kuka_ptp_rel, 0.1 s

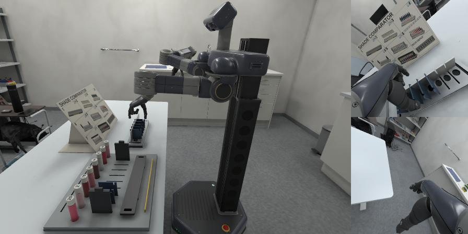R joints 40 103 84 86 -66 -94 -83, 222 -672 265, 0 0 -100, 77 -64 0, 96, tips 15 -12 123, 21 106 124, 4 106 125, -13 107 122, -28 104 102. L joints 3 93 -102 93 54 -81 97, 476 -64 123, 0 1 -100, -100 0 0, 52, tips 15 -1 125, 15 -92 126, 6 -44 74, -10 -40 66, -22 -39 60. Torso joints 505. Base. Camera 288 955 550, -3 -92 -38, -100 2 4

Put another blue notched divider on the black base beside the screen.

R: PTP_REL {A1 0.02, A2 -0.44, A3 0.43, A4 0.17, A5 0.38, A6 0.34, A7 -0.31}
L: PTP_REL {A1 4.47, A2 0.32, A3 -0.44, A4 3.00, A5 -0.57, A6 1.32, A7 -0.82}
L: GRIP(51.8)
SET_torso({t1 4.2})
